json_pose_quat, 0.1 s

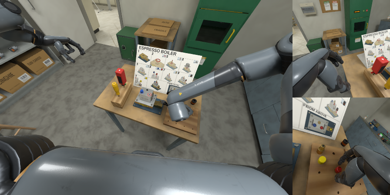R 391 -182 860, 0 0 -100, 64 -77 0, 16, tips 17 24 123, 26 69 125, 6 44 75, -13 40 67. L 576 434 1114, -10 -49 -87, -98 21 0, 61, tips 17 -8 124, 27 -85 125, 6 -86 124, -13 -40 67. Base. Head 5 56. Camera 121 7 1434, 56 5 -83, 9 -100 0
{"right": {"position": [0.391, -0.182, 0.860], "rotation": [0.001, 0.941, 0.339, -0.001], "gripper": 0.016, "thumb": [0.017, 0.024, 0.123], "index": [0.026, 0.069, 0.125], "middle": [0.006, 0.044, 0.075], "ring": [-0.013, 0.040, 0.067]}, "left": {"position": [0.576, 0.434, 1.114], "rotation": [0.200, 0.608, -0.750, 0.165], "gripper": 0.061, "thumb": [0.017, -0.008, 0.124], "index": [0.027, -0.085, 0.125], "middle": [0.006, -0.086, 0.124], "ring": [-0.013, -0.040, 0.067]}, "base": [0.000, 0.000, 0.000], "head": [0.093, 0.977]}

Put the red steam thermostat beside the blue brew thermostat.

{"right": {"position": [0.392, -0.182, 0.860], "gripper": 0.009, "thumb": [0.017, 0.029, 0.123], "index": [0.025, 0.065, 0.125], "ring": [-0.013, 0.041, 0.067]}, "left": {"thumb": [0.017, -0.008, 0.123], "ring": [-0.013, -0.041, 0.066]}}
